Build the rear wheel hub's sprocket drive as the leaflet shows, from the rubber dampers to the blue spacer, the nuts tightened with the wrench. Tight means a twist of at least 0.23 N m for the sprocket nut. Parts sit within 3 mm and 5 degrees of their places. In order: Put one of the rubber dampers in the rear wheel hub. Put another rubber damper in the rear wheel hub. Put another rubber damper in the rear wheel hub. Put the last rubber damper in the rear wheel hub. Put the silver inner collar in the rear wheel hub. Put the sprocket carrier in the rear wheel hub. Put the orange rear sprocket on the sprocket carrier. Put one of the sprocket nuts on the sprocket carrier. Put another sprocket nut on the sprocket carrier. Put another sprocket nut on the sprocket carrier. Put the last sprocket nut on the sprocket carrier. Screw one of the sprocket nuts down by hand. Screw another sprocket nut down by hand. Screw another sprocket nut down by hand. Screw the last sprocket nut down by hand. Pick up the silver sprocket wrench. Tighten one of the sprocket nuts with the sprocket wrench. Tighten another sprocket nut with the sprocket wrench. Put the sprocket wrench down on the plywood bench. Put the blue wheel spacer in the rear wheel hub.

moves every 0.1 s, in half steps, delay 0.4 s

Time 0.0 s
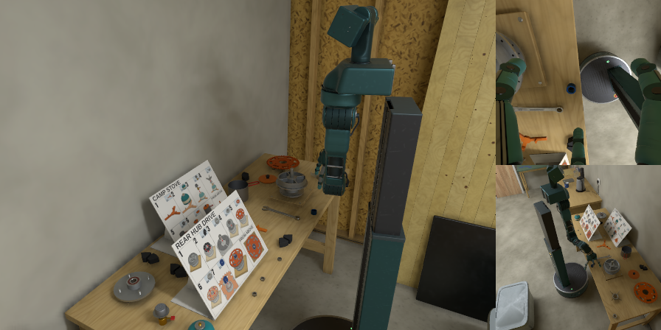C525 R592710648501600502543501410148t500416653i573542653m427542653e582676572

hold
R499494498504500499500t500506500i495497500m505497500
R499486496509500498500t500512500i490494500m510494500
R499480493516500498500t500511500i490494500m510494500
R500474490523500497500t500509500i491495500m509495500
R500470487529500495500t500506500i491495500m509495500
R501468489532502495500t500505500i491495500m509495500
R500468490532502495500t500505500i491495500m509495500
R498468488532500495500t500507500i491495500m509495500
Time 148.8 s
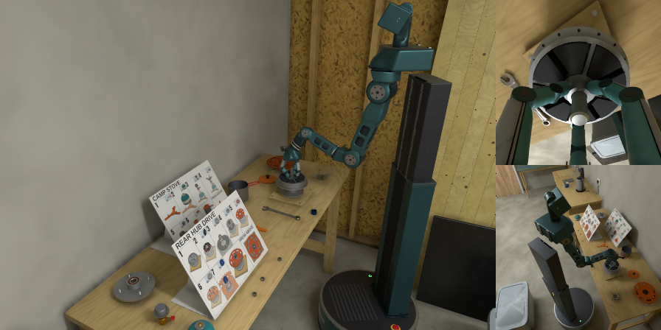C525 R553718681500600500600500501029t500478651i521512652m480512652e621677642

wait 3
R500480500
R500460500
R500450500
R499446498500498500500t500496501i503502501m496502501
R493442494502498504500t500489501i509505501m491505501
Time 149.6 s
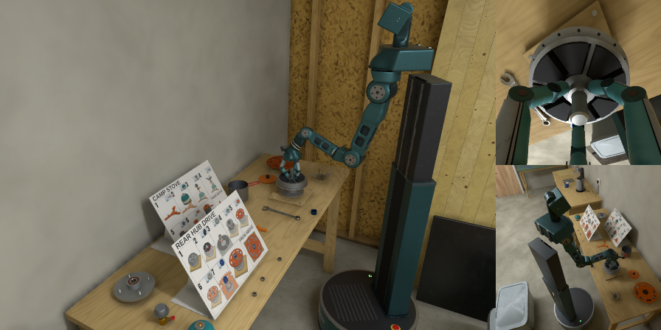C525 R553717681500600500600500501032t500477651i522512651m479512651e621677642

R483442490503496507500t500483501i513508501m486508501
R467448479509492516500
R452456468512488523500i507504500
R446470460513486527500
R447480455512484530500
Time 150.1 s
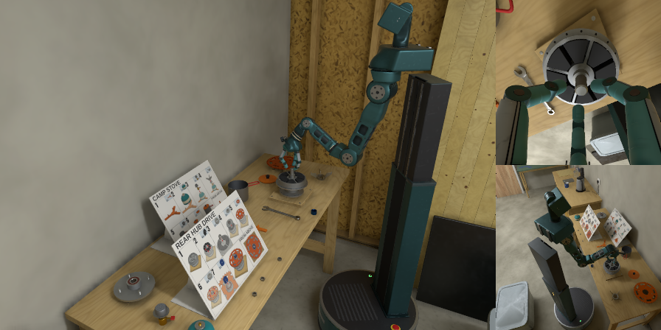C525 R551702679496600501600503503050t500467652i529517652m471516652e617676645

R447488451512484530500
R447490446510484530500
R447492440509484531500
R447492435508482529500
R449494426506480526500
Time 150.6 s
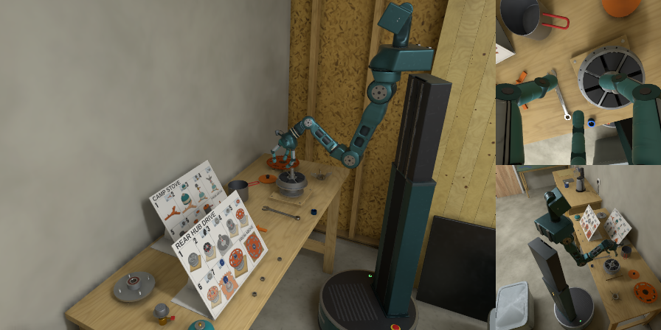C525 R536694669471595511595527518065t500459652i536521652m465520652e620677639

R450494417504478524500
R453494413501476519500
R456492410500474511500
R458492409502476504500
R458494409502476499500
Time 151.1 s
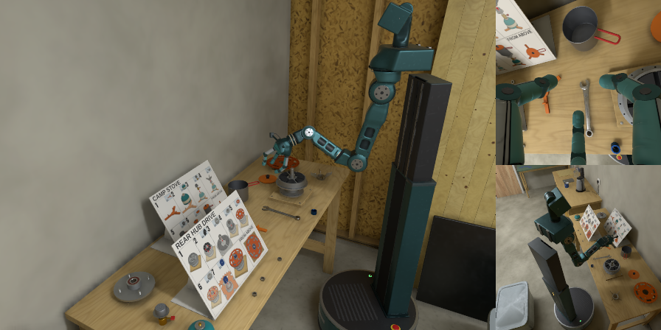C525 R521691649446584510580547536065t500459652i536521652m465520652e624679633

R455492408501476497500
R458490409500478496500
R464490413499482498500
R470490417497484503500
R480490432499486507500
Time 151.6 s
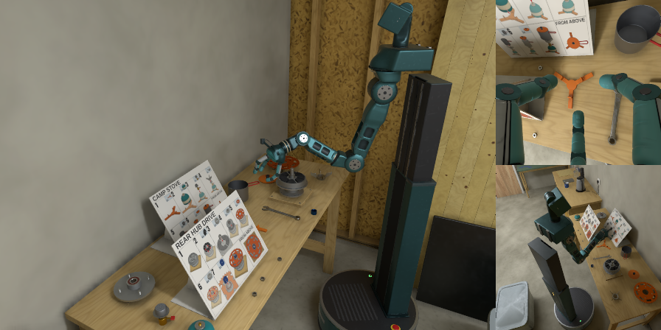C525 R509689624442582498568549554065t500459652i536521652m465520652e614677630

R488492451499490507500
R496496474498494505500
hold
hold
hold
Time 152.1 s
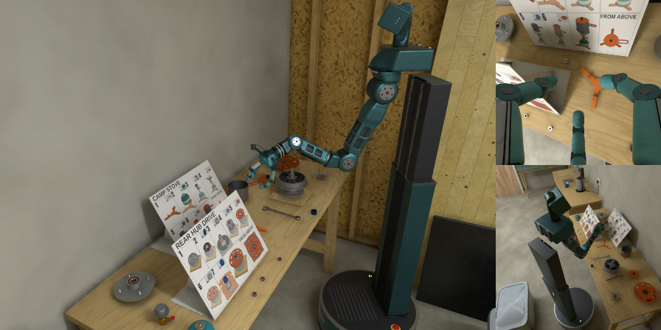C525 R501687603441580490559551563065t500459652i536521652m465520652e607674626

hold
hold
B500500504
B500500511
B500500519
B500500526
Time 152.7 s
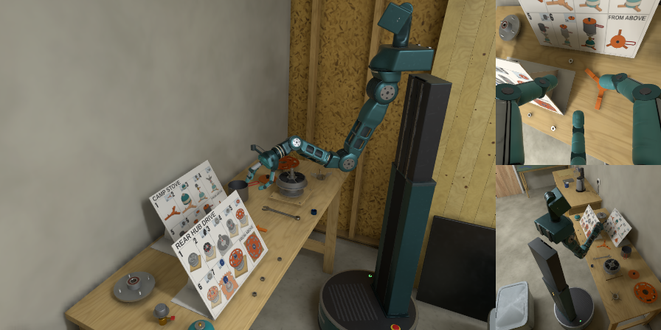C525 R501687603441580489558552563065t500459652i536521652m465520652e607674626

R501500497 B500500533
R501500496 B500500541
B500500548
B500500553
B500500558
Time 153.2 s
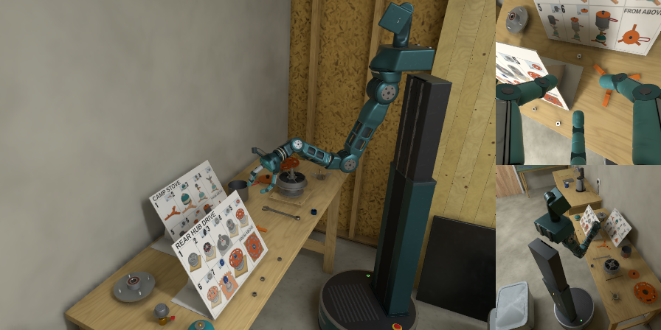C525 R504687590442580484552552568065t500459652i536521652m465520652e607674622

B499500564
B499500569
R502500500500498500500 B500500573
R502500498 B500500575
B500500578
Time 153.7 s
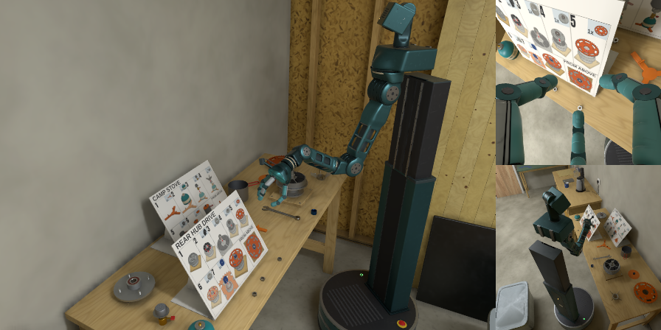C525 R515687558446580472537552577065t500459652i536521652m465520652e610674611

B499500581
B499500582
B500500582
B500500583
B499500582
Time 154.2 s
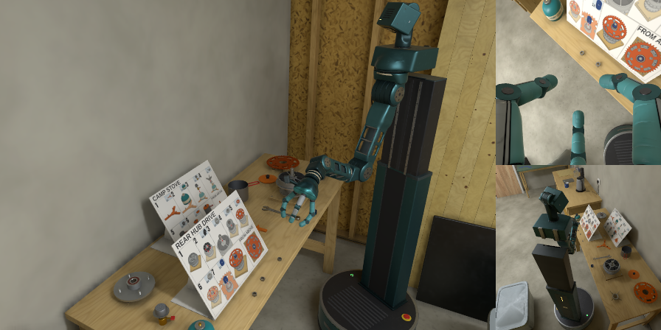C525 R542687519457580458512552585065t500459652i536521652m465520652e617674598

B499500580
B500500578
B500500575
B500500571
B500500567
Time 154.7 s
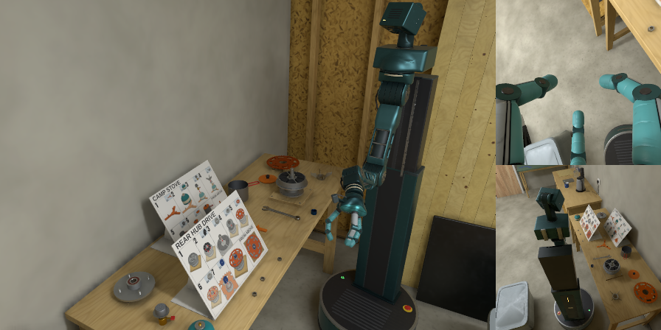C525 R582687489472580446486552584065t500459652i536521652m465520652e629674587

B499500562
R499500501 B499500556
B500500551
B500500545
R499500498 B500500538
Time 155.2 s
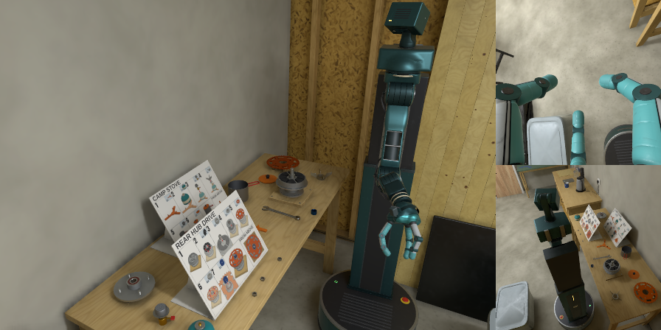C525 R622687474487580441464552578065t500459652i536521652m465520652e642674580

R497500500 B500501531
B500501523
B499501516
R498500501500502500500 B499501508
B501501501
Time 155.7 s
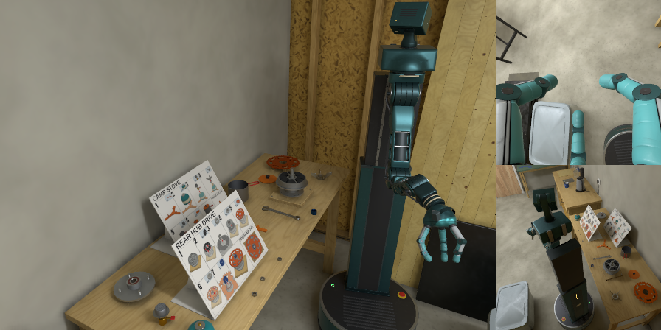C525 R648687470497580440452552571065t500459652i536521652m465520652e650674578

B506501493
B512500485
R498502494 B518500476
R495502493 B524500468
B530499460
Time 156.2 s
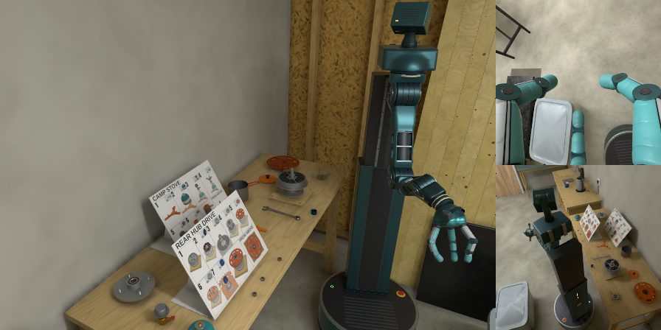C525 R652686469498580439450552570065t500459652i536521652m465520652e651674577

B535499452
R497502500 B540498446
B545497440
R496502498 B550497435
B554496433
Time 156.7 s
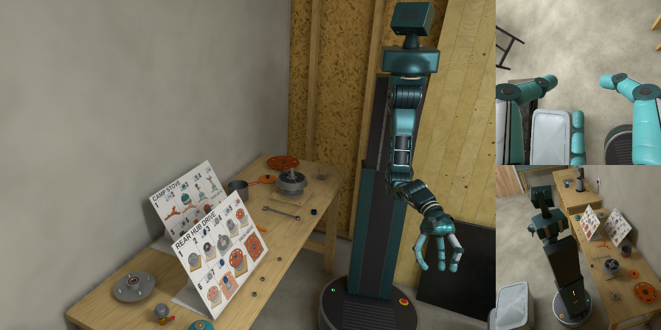C525 R630687457491580440458552575065t500459652i536521652m465520652e642674564

B558495428
B562495425
B565495423
B566494421
B568494418
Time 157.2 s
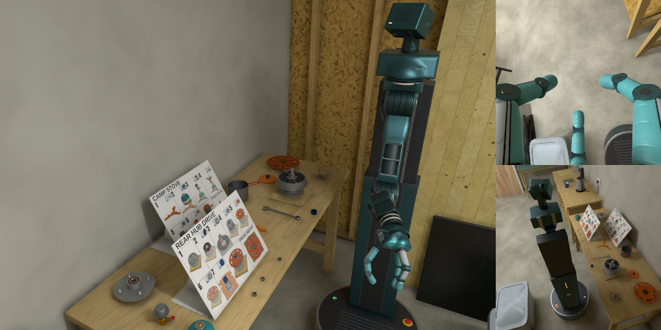C525 R582687442477580444477552583065t500459652i536521652m465520652e619674544

B569494419
B569494419
B570493418
B570493419
B569494422
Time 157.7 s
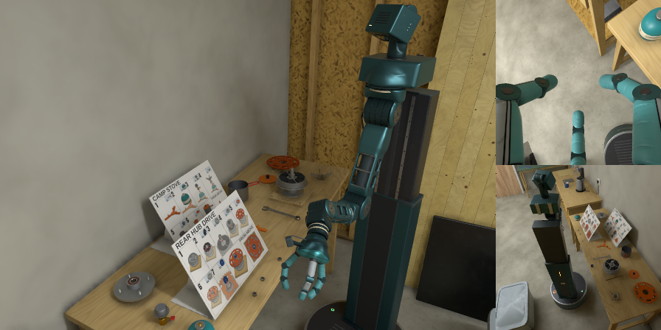C525 R517687439462580454504552586065t500459652i536521652m465520652e583674525

B567494425
B565494425
B563495428
B559495434
B555496437
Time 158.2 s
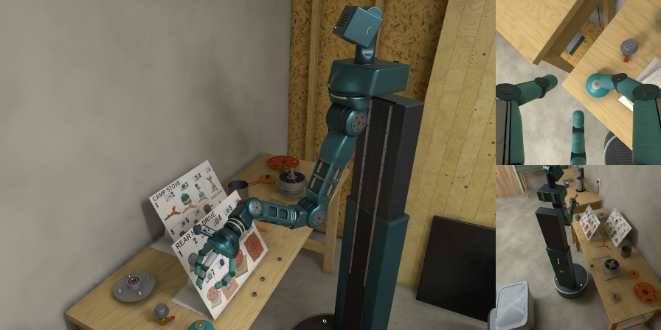C525 R452687457449580468530552580065t500459652i536521652m465520652e542674518

B552496441
B548496446
B543497452
R502498499 B537497460
B532498466
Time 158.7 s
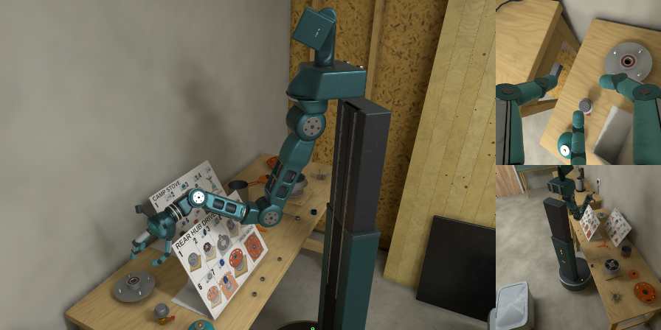C525 R404687487442580482550552569065t500459652i536521652m465520652e506674522

B527498474
B521499482
R504498498 B514499488
B508499493
R505498497
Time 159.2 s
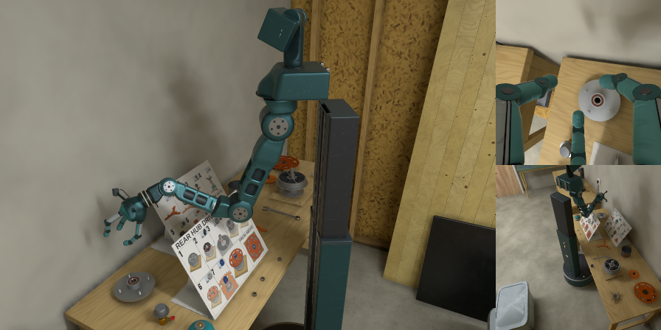C525 R378687513440580492561552560065t500459652i536521652m465520652e485674529

hold
hold
hold
hold
hold
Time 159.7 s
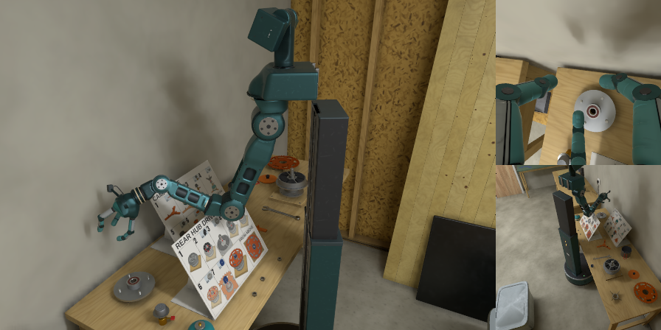C525 R374687516440580494563552558065t500459652i536521652m465520652e481674531

hold
hold
R504498498 B500500500
R515490494500500496500
R533484490501498493500
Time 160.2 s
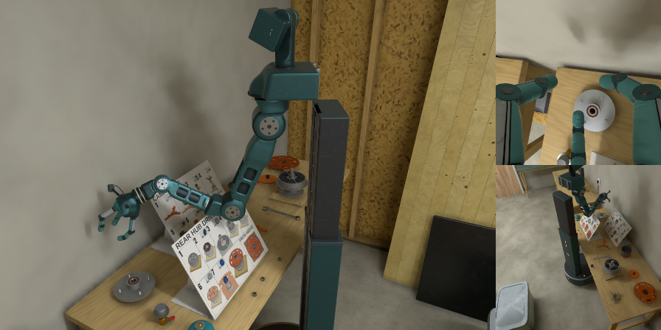C525 R374687517440580494563552558065t500459652i536521652m465520652e481674531

R559482483498496496500
R575486479499494498500
R551498478502494490500
R516508478503494480500
R501508484503496471500
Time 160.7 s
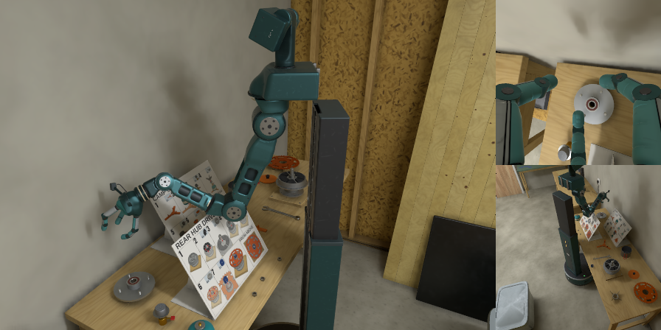C525 R381684514442581493563550559065t500459652i536521652m465520652e485675530

R501502488503500467500
R499502494504502464500
R495506496505504461500
R492524497505504461500
R490550498505504466500
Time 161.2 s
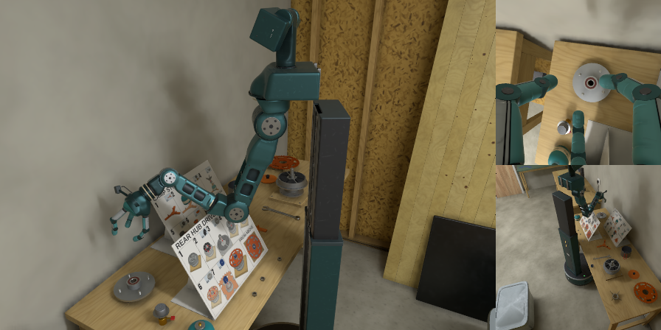C525 R389685509459591493570536562065t500459652i536521652m465520652e481674529

R490580498506504472500
R490600498504504478500
R493606499502502486500
R496604500501502493500
R498598501501502497500
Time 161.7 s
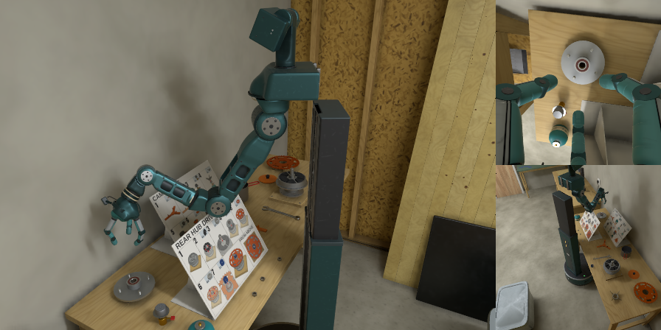C525 R388696509491600499579508560065t500459652i536521652m465520652e467666526

R500588500500500500500
R499568498
R500548500
R500524500
hold
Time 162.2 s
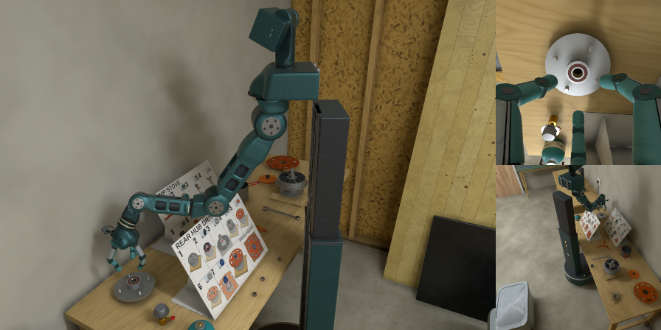C525 R387723509501600500581500559065t500459652i536521652m465520652e467666526

hold
R498514501
R497530499
R497536499
R497538499
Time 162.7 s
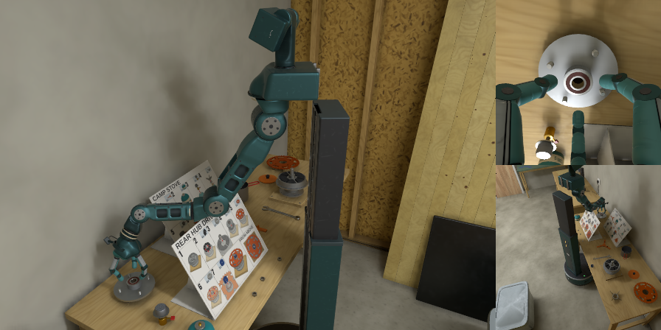C525 R387730509500600500581500559065t500459652i536521652m465520652e467666526

R500534500
R502526499
R500514500
hold
Rt500499501
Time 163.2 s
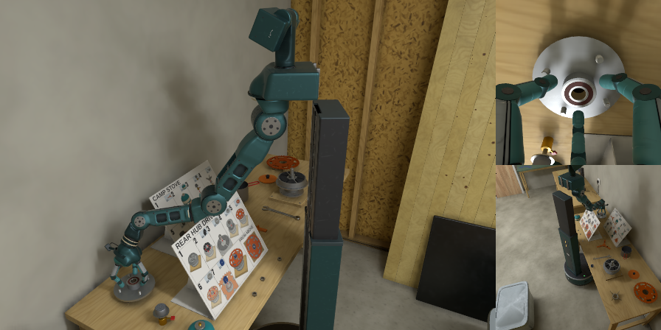C525 R387739509500600500581500559065t500459652i536521652m465520652e464665526

Rt500501501i498499500m502499500
Rt500507500i493496500m507496500
Rt500512500i490494500m510494500
Rt500511500i490494500m510494500
Rt500508498i490494497m511494497
Rt500519492i476486488m526485487
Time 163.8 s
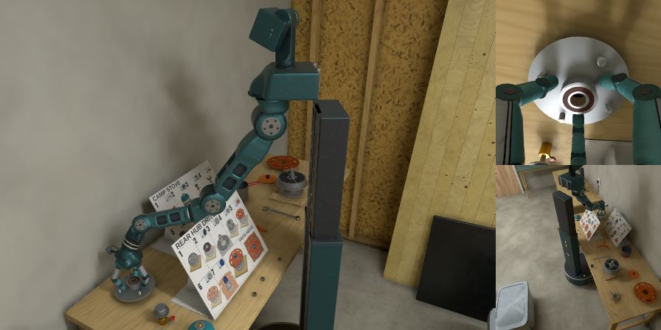C525 R387741509500600500581501559061t500462653i534519652m467519653e464664526

R500500500t500531484i463479476m538478475
hold
Rt500531484i464479476m538478475
Ri463479475m538478473
Rt500531483m539477473
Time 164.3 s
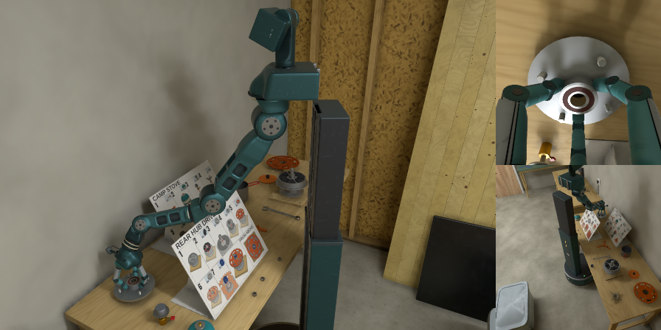C525 R387741509500600500581500559045t500470652i527515652m473516652e464664526

hold
hold
R500496500t500532483i462478474
R500494500
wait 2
R500480500
R500464500
R500446500
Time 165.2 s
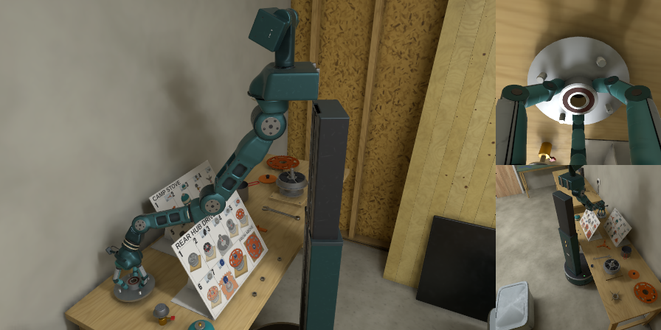C525 R387741509500600500581500559044t500470651i526515651m473516652e464664526

R502426499
R502406495501500502500
R503396492
R504392487500498504500
R503392480499496507500
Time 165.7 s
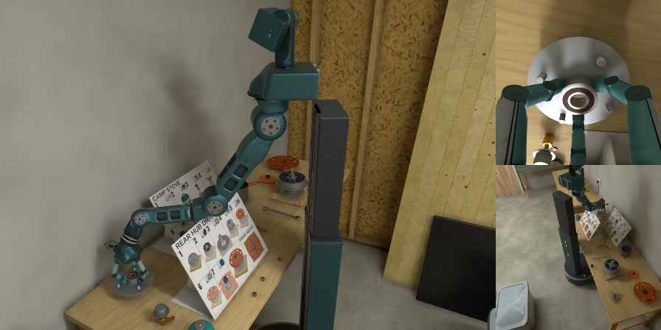C525 R387730509500600500581501559044t500470651i526515651m473516652e467666526

R506394468497494511500
R508400455497492515500
R515418438495488521500
R521438424491486525500m539476472
R533464415488484529500
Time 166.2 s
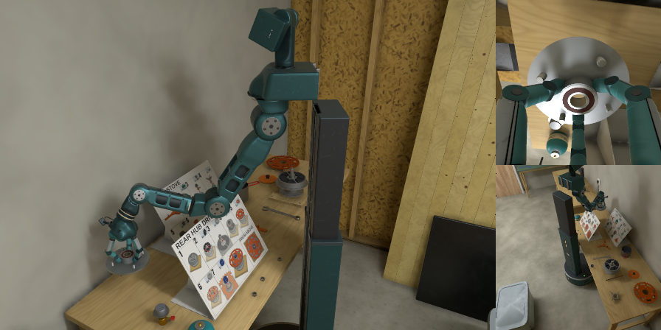C525 R387703504493600499579506561044t500470651i526515651m473516652e468666524

R539486414488482529500
R551502417488482529500
R559506419485482528500
R573506428483480524500
R583502434484480522500
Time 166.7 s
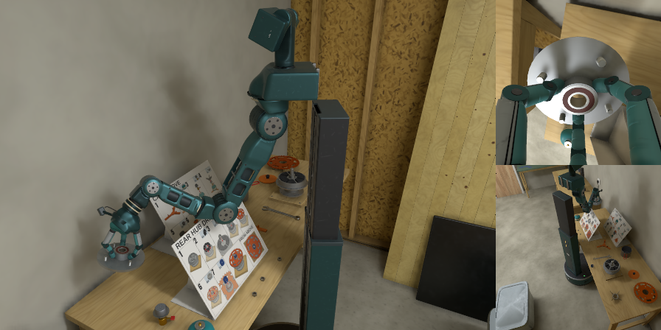C525 R393690483470595488565529570044t500470651i526515651m473516652e477671520

R590498444486480516500
R596494450489478513500
R596490454493476508500
R593486454497474504500m539476472
R588482447500474500500m539476472
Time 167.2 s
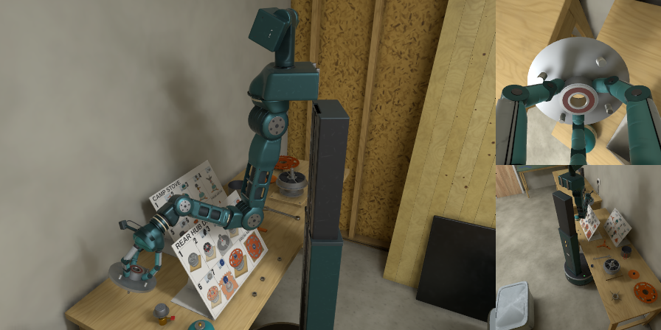C525 R413691463455584469544551574044t500470651i526515651m473516652e500679523

R585480442503472496500m539476472
R584480440505472493500t500531484m539476472
R585482438507472492500m539476472
R583486443504474495500i462479474m539476472
R581492453501478497500m539476472
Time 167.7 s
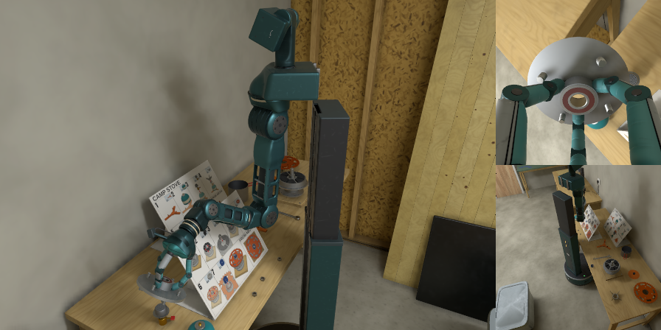C525 R438688448461582458523553581044t500470651i526515651m473516652e509680527

R569496468495482498500m539476472
R552498482493486499500m539476472
R529498494m539476472
R509496500498498501500m539476472
Rm539476472
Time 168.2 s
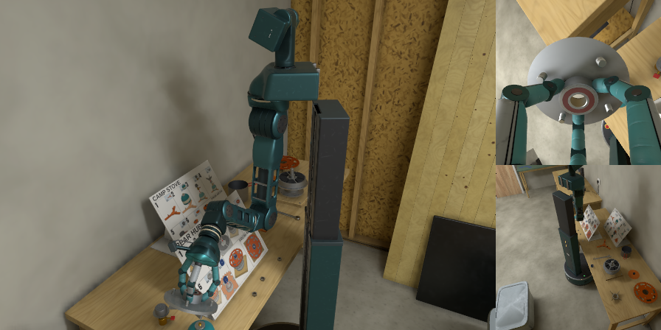C525 R460686434474584453506551586044t500470651i526515651m473516652e509680524

Rm539476472
Ri462479474m539475472
Ri462479474m539475472
Ri462479474m539475472
R501498502i462479474m539475472
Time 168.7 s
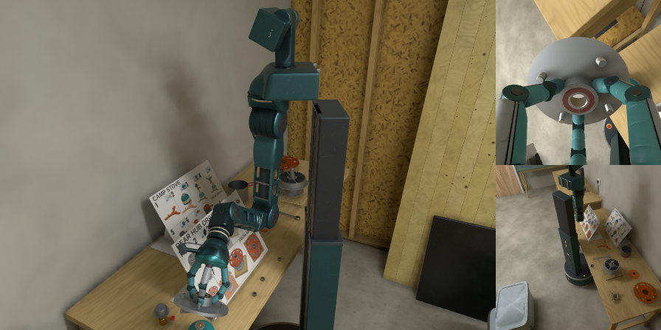C525 R464686432475583450503552585044t500470651i526515651m473516652e510680525

R501498502m539475472
Rm539475472
Rm539475472
Rm539475472
Rm539475472 B499500499
Rm539475472 B497500495
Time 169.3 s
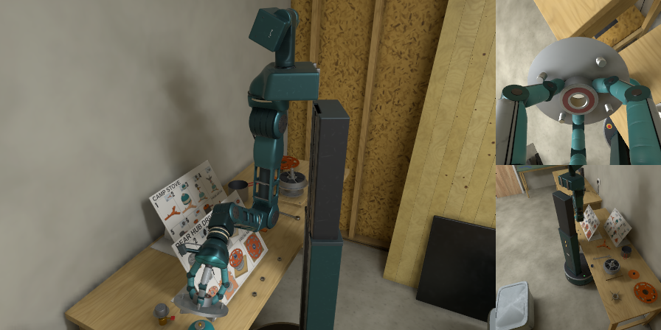C525 R464686432475583450503552585044t500470651i526515651m473516652e510680525

Rm539475472 B495500489
Rm539475472 B492500483
Rm539475472 B488500478
R502496503m539475472 B485500473
Ri462479475m539475472 B482501467
Ri462479475m539475472 B479501462
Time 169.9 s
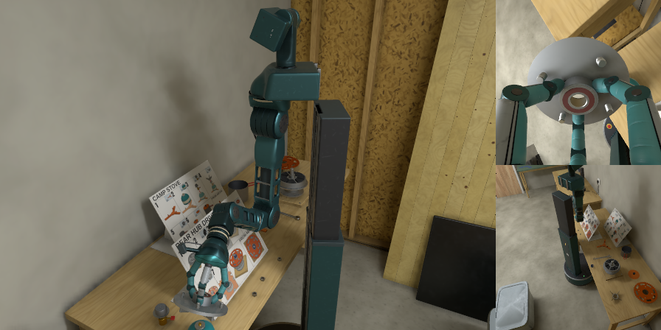C525 R463686434474583451506552585044t500470651i526515651m473516652e512680526

Ri462479475m539475472 B477501459
Ri462479474m539475472 B475501454
Ri462479474m539475472 B472501449
Ri462479475m538475472 B469502444
Ri462479475m538475472 B467502440
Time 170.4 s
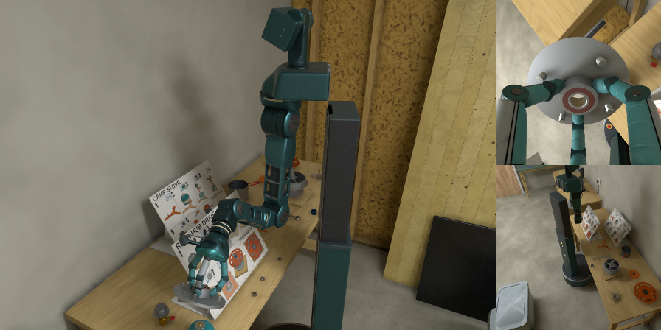C525 R462686443467583455516552584044t500470651i526515651m473516652e522680527

R503494503i462479475m538475472 B465502438
Ri462479475m538475472 B463502434
Ri462479475m538475472 B462503430
Ri462479475m538475472 B460503427
Ri462479475m538475472 B458503425
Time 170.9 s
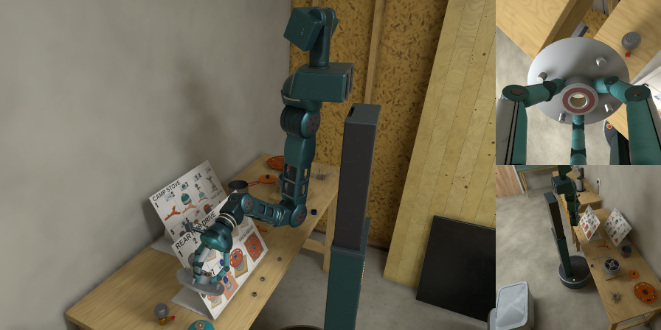C525 R462686458459583463534552578044t500470651i526515651m473516652e538680527

Ri462479475m538475472 B457503423
Ri462479475m538475472 B456504421
Ri462479475m538475472 B454504419
Ri462479475m538474472 B454504418
Ri462479475m538474472 B454504418
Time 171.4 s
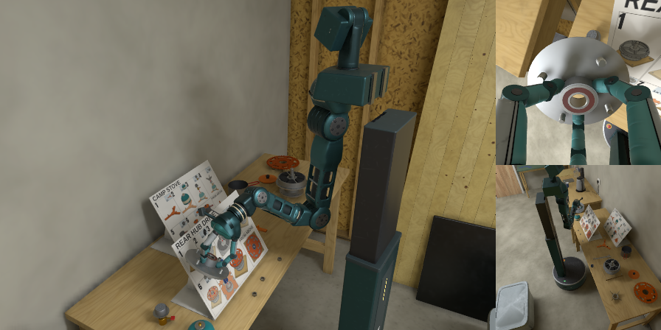C525 R466686477450583476555552566044t500470651i526515651m473516652e559680522

Ri462479475m538474472 B453504417
Ri462479475m538474472 B453504417
Ri462479475m538474472 B453504416
Ri462479475m539474472 B453504417
Ri462479475m539474472 B454504418
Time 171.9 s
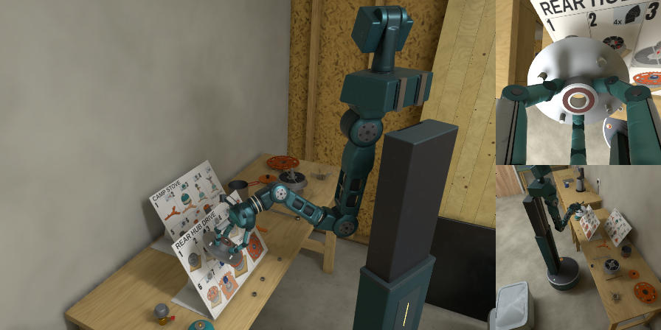C525 R478686496445583493573552545044t500470651i526515651m473516652e580680509

Ri462480475m539474472 B454504418
Ri462480475m539474471 B455504419
Ri462480475m539474471 B456504422
Ri462480475m539474471 B457504425
Ri462480475m539474471 B458504427
